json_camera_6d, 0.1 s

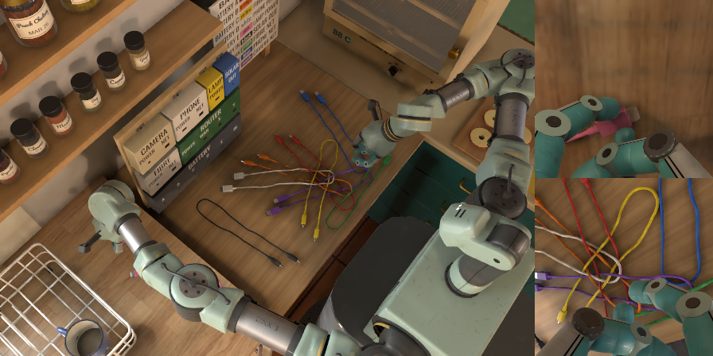R 236 -67 1405, -44 31 84, 87 39 30, 21, tips 0 28 100, 12 7 147, -12 7 147. L -386 150 1325, -23 42 88, -96 -23 -14, 22, tips 0 -28 102, 15 -4 147, -12 -6 145. Base. Camera 1333, 2 -45 -89
{"right": {"position": [0.236, -0.067, 1.405], "rotation": [0.237, -0.865, 0.443, 0.868, 0.393, 0.303], "gripper": 0.021, "thumb": [0.000, 0.028, 0.100], "index": [0.012, 0.007, 0.147], "middle": [-0.012, 0.007, 0.147]}, "left": {"position": [-0.386, 0.150, 1.325], "rotation": [-0.147, 0.879, -0.454, -0.963, -0.232, -0.137], "gripper": 0.022, "thumb": [0.000, -0.028, 0.102], "index": [0.015, -0.004, 0.147], "middle": [-0.012, -0.006, 0.145]}, "base": [0.000, 0.000, 0.000]}

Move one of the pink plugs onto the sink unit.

{"right": {"position": [0.236, -0.067, 1.405], "rotation": [0.236, -0.865, 0.443, 0.868, 0.393, 0.303], "gripper": 0.021, "thumb": [0.000, 0.028, 0.102], "index": [0.012, 0.006, 0.147], "middle": [-0.012, 0.006, 0.147]}, "left": {"position": [-0.391, 0.152, 1.333], "rotation": [-0.147, 0.879, -0.454, -0.962, -0.234, -0.141], "gripper": 0.007, "thumb": [0.000, -0.028, 0.102], "index": [-0.002, -0.003, 0.139], "middle": [0.005, -0.003, 0.136]}, "base": [0.000, 0.000, 0.000]}
